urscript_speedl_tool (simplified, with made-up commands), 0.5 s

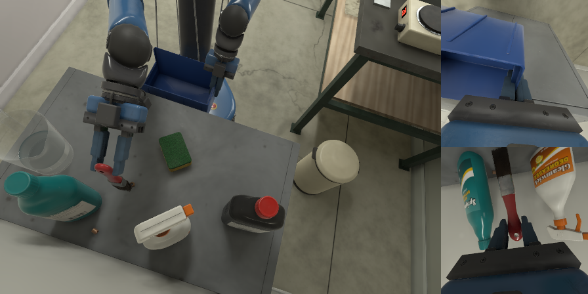R -159 466 138, -16 45 -88, 98 -2 -19, 30. L 59 683 469, -14 92 -37, 96 3 -29, 7. Camera 1564, 11 92 37, 99 -12 0

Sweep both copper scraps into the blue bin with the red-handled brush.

right: speedl(in_tool([0.023, -0.001, 0.013, 0.00, 0.00, 0.00]), a=5)
right: rq_move(255)
left: speedl(in_tool([0.010, 0.002, 0.025, 0.00, 0.00, 0.00]), a=5)
left: rq_move(254)
